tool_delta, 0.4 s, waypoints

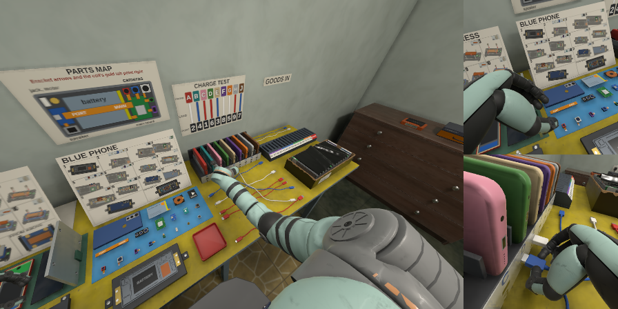R 9 638 586, -24 82 51, 88 -3 46, 5, tips 14 26 91, 15 50 92, 5 38 53. L -431 441 60, 47 82 33, 57 0 -82, 23, tips 13 -21 105, 18 -57 106, 4 -57 105. Base. Head -33 38. Camera 1458, 2 65 76, 100 -3 0

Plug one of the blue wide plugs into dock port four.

R505500503496500507495t506528481i506476480m500500500 L500500500500500500500t500500500i500500500m500500500 B500500500 E501500
